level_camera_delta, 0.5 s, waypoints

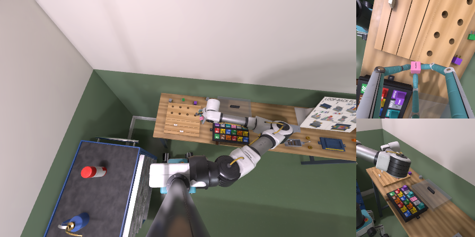R 201 1027 400, -4 99 11, 30 -9 95, 26, tips 0 -21 199, 18 11 199, -14 8 198. Base. Camera 1104, 0 93 36, 100 0 0

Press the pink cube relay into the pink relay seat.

R570529446486539498486t500504499i497494498m500500500 B500500500
